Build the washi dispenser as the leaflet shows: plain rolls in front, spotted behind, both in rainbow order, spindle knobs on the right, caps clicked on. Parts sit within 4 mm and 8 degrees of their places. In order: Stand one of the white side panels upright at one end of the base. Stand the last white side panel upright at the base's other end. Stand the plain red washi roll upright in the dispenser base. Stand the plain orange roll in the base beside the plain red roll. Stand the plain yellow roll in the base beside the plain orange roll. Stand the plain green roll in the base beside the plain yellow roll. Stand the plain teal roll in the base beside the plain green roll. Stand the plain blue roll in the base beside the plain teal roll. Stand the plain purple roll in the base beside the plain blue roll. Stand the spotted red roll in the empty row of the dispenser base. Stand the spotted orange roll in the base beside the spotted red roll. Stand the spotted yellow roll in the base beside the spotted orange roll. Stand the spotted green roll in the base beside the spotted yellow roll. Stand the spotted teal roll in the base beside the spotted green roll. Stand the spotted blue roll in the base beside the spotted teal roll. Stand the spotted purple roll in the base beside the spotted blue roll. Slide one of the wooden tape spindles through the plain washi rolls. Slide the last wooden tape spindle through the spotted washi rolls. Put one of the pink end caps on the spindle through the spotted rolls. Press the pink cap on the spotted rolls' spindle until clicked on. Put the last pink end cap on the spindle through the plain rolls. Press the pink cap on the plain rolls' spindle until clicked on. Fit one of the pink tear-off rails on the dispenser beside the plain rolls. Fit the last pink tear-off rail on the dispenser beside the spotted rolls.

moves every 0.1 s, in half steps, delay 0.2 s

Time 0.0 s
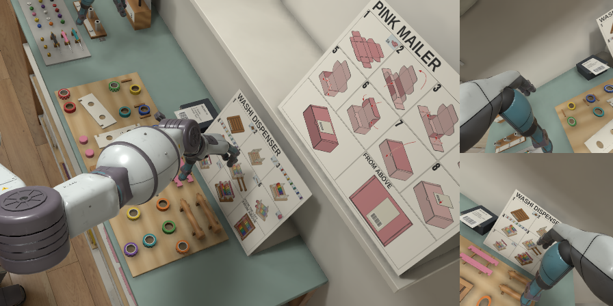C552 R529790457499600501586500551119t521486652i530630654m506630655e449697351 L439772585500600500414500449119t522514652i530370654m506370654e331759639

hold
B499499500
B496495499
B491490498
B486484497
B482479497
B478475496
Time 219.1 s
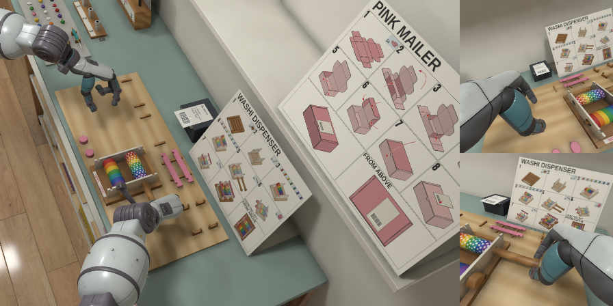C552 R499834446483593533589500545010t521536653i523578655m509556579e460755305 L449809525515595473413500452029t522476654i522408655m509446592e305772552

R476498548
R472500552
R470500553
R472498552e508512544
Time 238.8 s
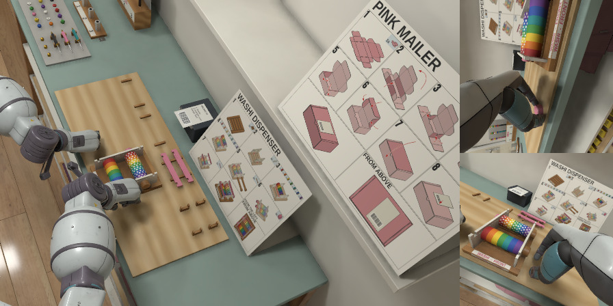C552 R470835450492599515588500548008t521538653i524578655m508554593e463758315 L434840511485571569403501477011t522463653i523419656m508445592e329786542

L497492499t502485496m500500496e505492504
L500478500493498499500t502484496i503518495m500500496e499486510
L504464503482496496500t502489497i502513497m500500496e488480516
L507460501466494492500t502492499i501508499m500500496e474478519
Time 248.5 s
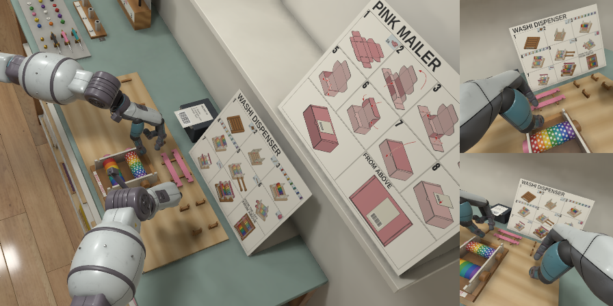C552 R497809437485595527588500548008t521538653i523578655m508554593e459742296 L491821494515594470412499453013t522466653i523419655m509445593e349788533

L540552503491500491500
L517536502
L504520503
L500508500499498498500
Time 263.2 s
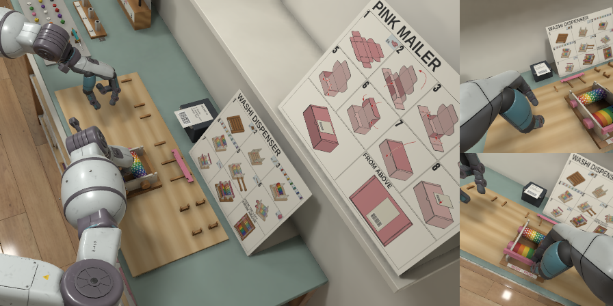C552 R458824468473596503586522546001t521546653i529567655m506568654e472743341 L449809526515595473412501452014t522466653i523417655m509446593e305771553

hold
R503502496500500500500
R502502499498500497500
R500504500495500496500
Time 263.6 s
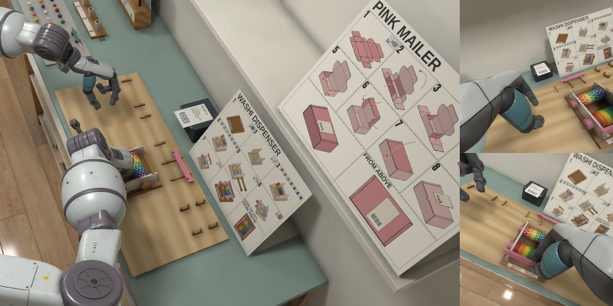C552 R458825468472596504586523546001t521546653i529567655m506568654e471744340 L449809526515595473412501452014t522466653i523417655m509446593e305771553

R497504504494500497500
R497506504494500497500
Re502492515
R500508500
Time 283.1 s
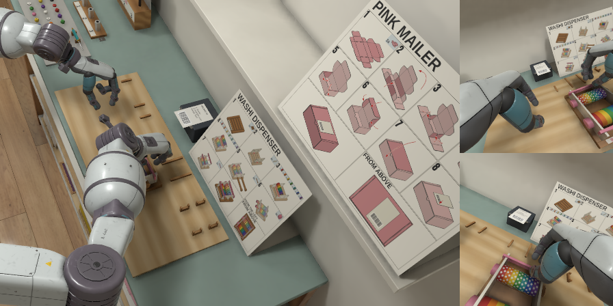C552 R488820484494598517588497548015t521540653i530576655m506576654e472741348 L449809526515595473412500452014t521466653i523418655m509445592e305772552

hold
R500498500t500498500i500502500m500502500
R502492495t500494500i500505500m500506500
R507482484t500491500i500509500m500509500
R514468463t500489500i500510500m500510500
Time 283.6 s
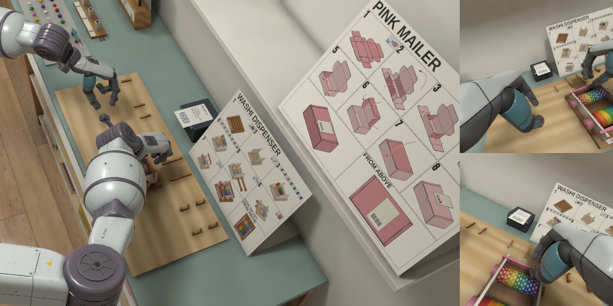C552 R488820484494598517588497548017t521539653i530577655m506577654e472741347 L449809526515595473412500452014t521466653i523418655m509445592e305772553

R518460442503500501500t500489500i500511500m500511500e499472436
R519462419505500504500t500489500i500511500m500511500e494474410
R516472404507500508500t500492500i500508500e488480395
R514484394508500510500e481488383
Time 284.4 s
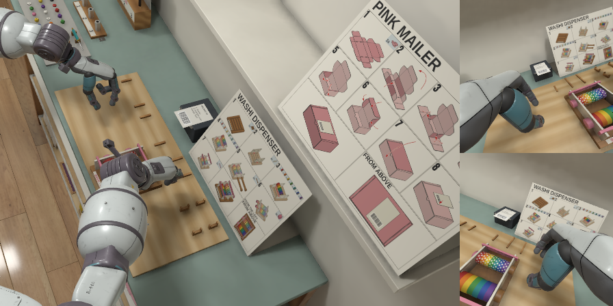C552 R494809453489597524588498548054t521521653i530596655m506595654e469734316 L449809526515595473412500452014t521466653i523418655m509445592e305772552

R505494456503498505500
R503498480
hold
hold
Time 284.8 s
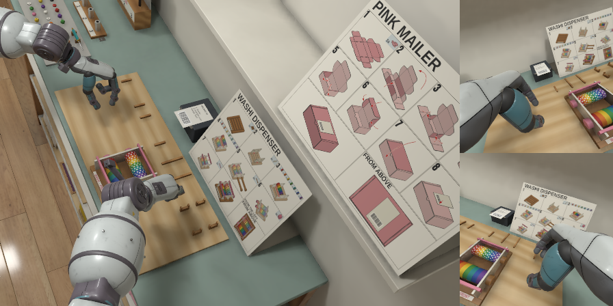C552 R495807440485595527588500548054t521521653i530596655m506596654e463732300 L449809526515595473412500452014t521466653i523418655m509445592e305772552

hold
hold
hold
hold
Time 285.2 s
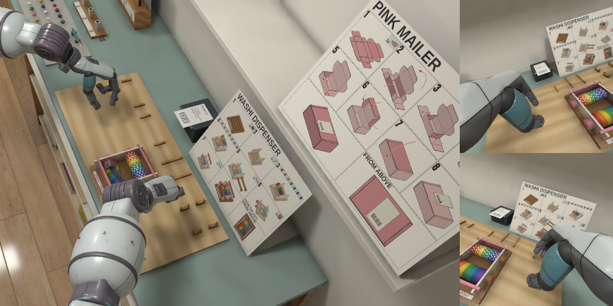C552 R495807440485595527588500548054t521521653i530596655m506596654e462732299 L449809526515595473412500452014t521466653i523418655m509445592e305772552

hold
hold
hold
hold
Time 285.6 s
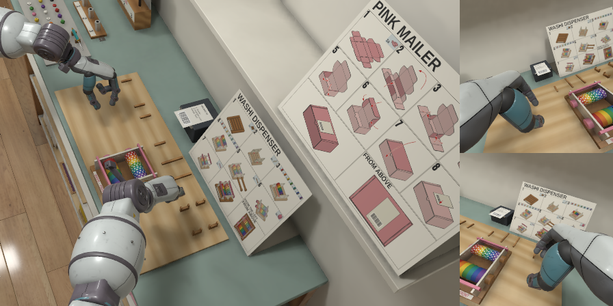C552 R495807440485595527588500548054t521521653i530596655m506596654e462732299 L449809526515595473412500452014t521466653i523418655m509445592e305772552

hold
hold
hold
hold
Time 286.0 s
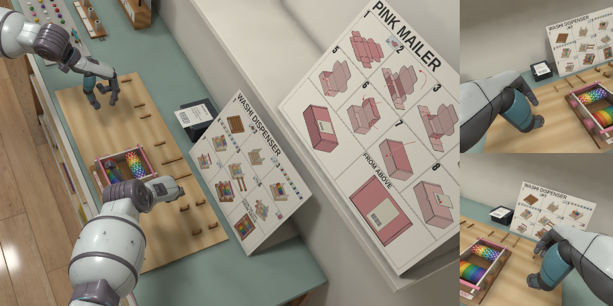C552 R495807440485595527588500548054t521521653i530596655m506596654e462732299 L449809526515595473412500452014t521466653i523418655m509445592e305772552

done
